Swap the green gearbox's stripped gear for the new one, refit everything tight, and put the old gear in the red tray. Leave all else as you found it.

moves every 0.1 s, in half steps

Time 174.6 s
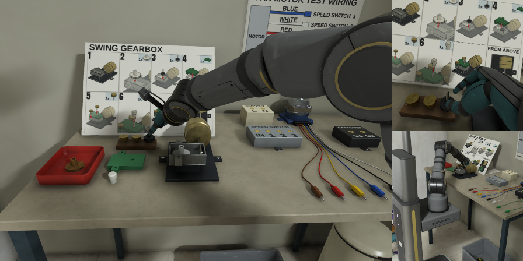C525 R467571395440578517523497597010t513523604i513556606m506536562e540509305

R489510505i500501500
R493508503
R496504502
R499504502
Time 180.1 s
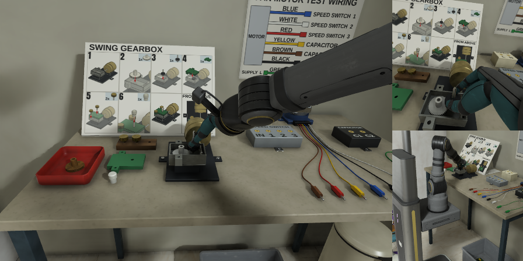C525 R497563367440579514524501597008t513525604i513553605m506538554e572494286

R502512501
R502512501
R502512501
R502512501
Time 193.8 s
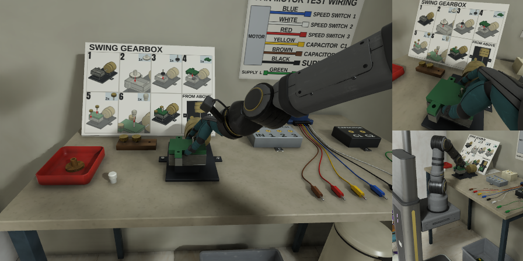C525 R494566366438578500497498600031t514513605i512576606m505538553e569494286

hold
R502502501
hold
hold
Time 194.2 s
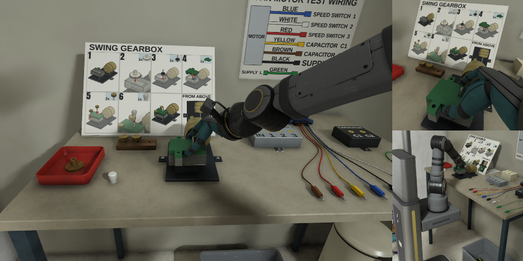C525 R494566366438578501498497600031t514513605i512576606m505538553e569494286

hold
R502500501t500510498i501490500
Rt500502500i500498500
R502498501t500499500i500501500
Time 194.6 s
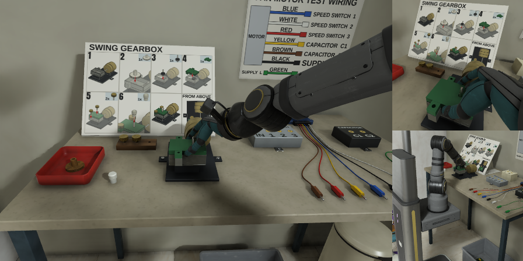C525 R494566366438578501498497600033t514512605i513577605m505538553e569494286

Rt500499500i500501500
R502496501t500498500i500502500
R502494501t500498500i500502500
R504488501t500492500i500505500m500499502
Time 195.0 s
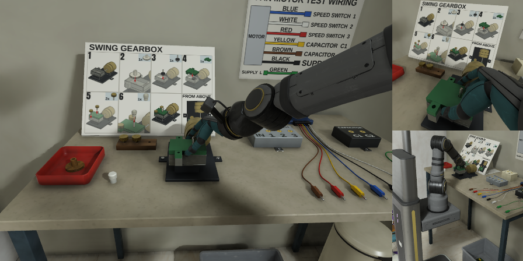C525 R494566366437578500497497600036t514511605i513580605m505538553e569494286

R509480501t500489500m500500505
R516470501t499491500i500501500m500500505
R515464503i500498500m500500505
R501464513i500496500m500500504
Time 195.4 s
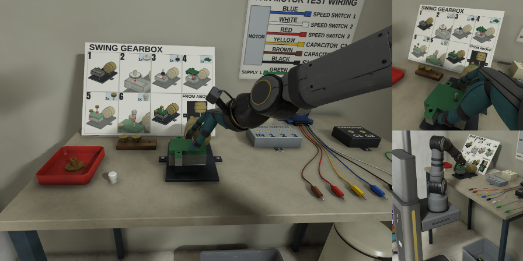C525 R496561366437578501497497600046t513500605i513582605m505537559e571494283

R476468527501500503500i500497500m500499504
R445482544i500498500
R418496558501500506500
R404512565500500507500
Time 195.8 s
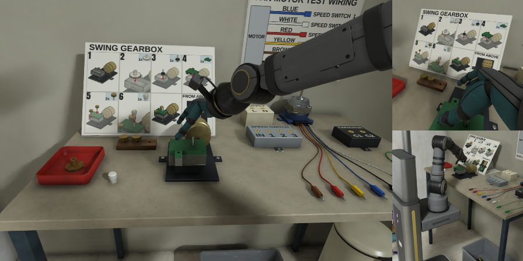C525 R486558374436577500497497600045t513500605i513579605m505536562e566495289

R400524567500500507500
R399532568500500507500
R398536566502500508500
R402540564
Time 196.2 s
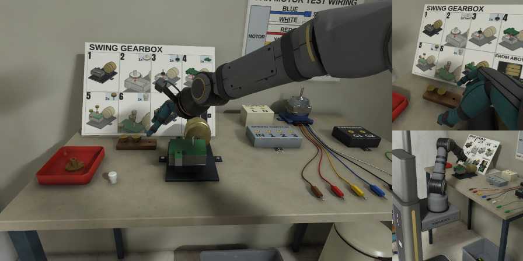C525 R470563384433575500497498600045t513500605i513579605m505536562e552502303

R408540558503502507500
R426536546501502506500
R447528534501500506500
R472516519
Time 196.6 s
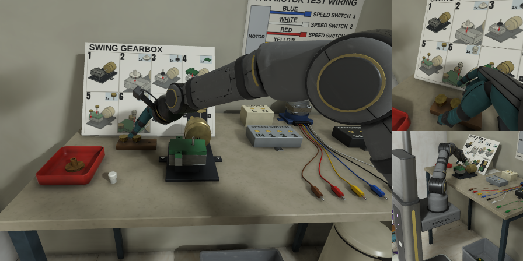C525 R455570394431573500497497600045t513500605i513579605m505536562e540513312

hold
hold
hold
hold
R497502501t500504500i500495500
